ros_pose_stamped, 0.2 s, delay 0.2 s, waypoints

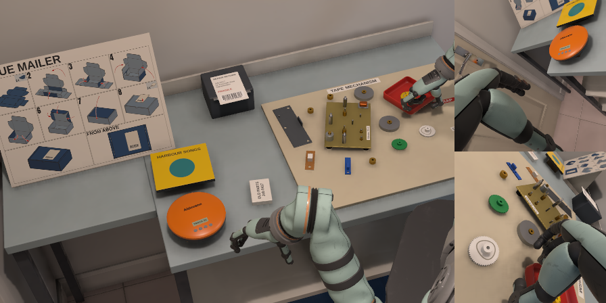R 221 -538 43, 0 1 -100, 88 47 0, 31, tips 12 9 91, 13 70 91, 5 37 62. L 391 103 194, 0 0 -100, -100 0 0, 81, tips 13 10 103, 18 -89 104, 3 -89 105. Base. Camera 84 775 1222, 33 -62 -71, -92 -39 -8
right_pose: {position: {x: 0.2205, y: -0.5384, z: 0.0432}, orientation: {x: -0.516, y: -0.857, z: -0.003, w: 0.001}}
right_gripper: {position: 0.0313}
right_thumb: {thumb_x: 0.0121, thumb_y: 0.0094, thumb_z: 0.0912}
right_index: {index_x: 0.0127, index_y: 0.0698, index_z: 0.0912}
right_middle: {middle_x: 0.0052, middle_y: 0.0368, middle_z: 0.0620}
left_pose: {position: {x: 0.3908, y: 0.1026, z: 0.1937}, orientation: {x: -0.707, y: 0.707, z: 0.001, w: 0.000}}
left_gripper: {position: 0.0806}
left_thumb: {thumb_x: 0.0128, thumb_y: 0.0103, thumb_z: 0.1033}
left_index: {index_x: 0.0178, index_y: -0.0890, index_z: 0.1043}
left_middle: {middle_x: 0.0034, middle_y: -0.0895, middle_z: 0.1053}
base: {forward: 0.0000, left: 0.0000, turn_left: 0.000}

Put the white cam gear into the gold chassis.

right_pose: {position: {x: 0.1958, y: -0.5007, z: 0.0297}, orientation: {x: -0.474, y: -0.880, z: -0.001, w: 0.000}}
right_gripper: {position: 0.0326}
right_thumb: {thumb_x: 0.0122, thumb_y: 0.0094, thumb_z: 0.0913}
right_index: {index_x: 0.0127, index_y: 0.0699, index_z: 0.0912}
right_middle: {middle_x: 0.0052, middle_y: 0.0368, middle_z: 0.0621}
left_pose: {position: {x: 0.3906, y: 0.1026, z: 0.1939}, orientation: {x: -0.707, y: 0.707, z: 0.001, w: 0.000}}
base: {forward: 0.0001, left: 0.0000, turn_left: 0.000}
